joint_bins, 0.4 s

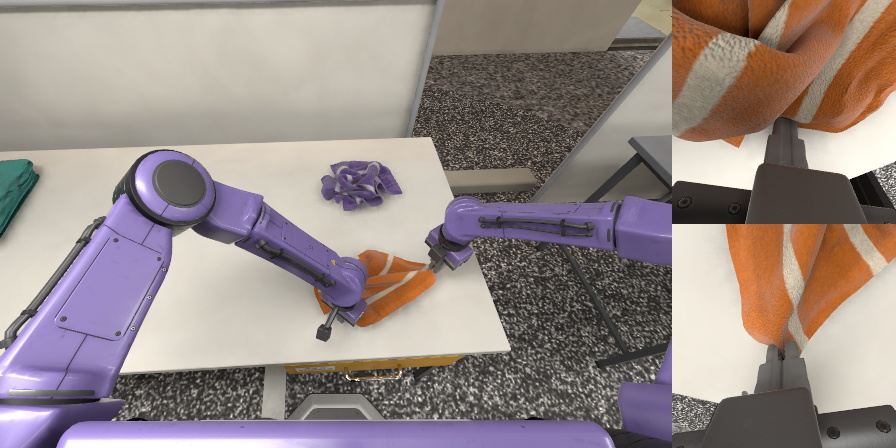R joints 101 48 45 101 -72 -62 -57, 477 -263 841, 0 0 -100, 84 54 0, 5. L joints 98 -4 42 98 -74 -48 71, 360 -18 795, 0 0 -100, -63 -77 0, 0. Torso joints 817. Base. Head 0 54. Camera 122 0 1523, 58 0 -81, 0 -100 0

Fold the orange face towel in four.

134 140 113 143 112 138 173 17 128 128 128 128 128 128 128 0 128 128 128 128 128 128
